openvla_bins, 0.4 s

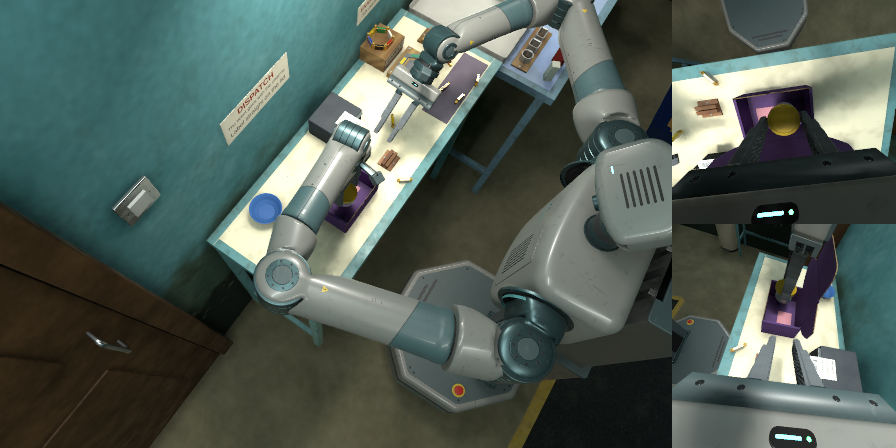R 131 -244 1251, -48 73 49, -81 -58 6, 31. L 26 -86 1227, -2 35 94, -57 77 -30, 61. Base. Camera 2083, 2 -35 -94

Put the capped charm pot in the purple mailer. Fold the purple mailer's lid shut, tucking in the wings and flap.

100 104 142 77 106 131 89 127 140 162 127 128 128 93 128 128 128
